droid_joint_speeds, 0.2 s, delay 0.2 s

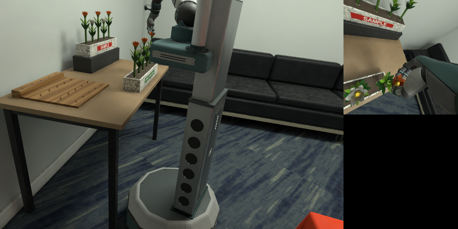R joints 49 57 53 47 -10, 526 -530 1069, -24 12 -96, 73 -63 -26, 27, tips 15 23 124, 24 63 125, 6 67 125. Torso joints 752. Base. Camera -341 1052 1281, 34 -84 -43, -90 -42 11

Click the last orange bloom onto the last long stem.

[-0.01, 0.12, -0.21, 0.18, -0.02, 0.88, 0.000, 0.000, 0.000, 0.000, 0.000, 0.000, 0.000, 0.000, 0.000, 0.000, 0.000, 0.000, 0.00]
